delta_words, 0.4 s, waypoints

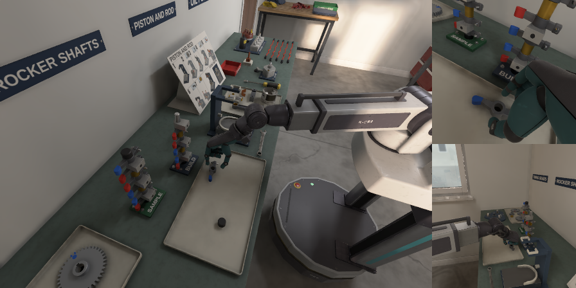R 18 576 453, -8 93 -35, -97 0 23, 22, tips 15 18 122, 15 75 123, 6 36 87, -9 31 78, -19 32 70. Base. Camera 624, 3 72 69, 100 -4 0

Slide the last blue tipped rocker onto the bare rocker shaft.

R left 8 down 23 away 1 tipaway 0 close 17t500514500i500491500m500499500r500500499l501500501 B500500500
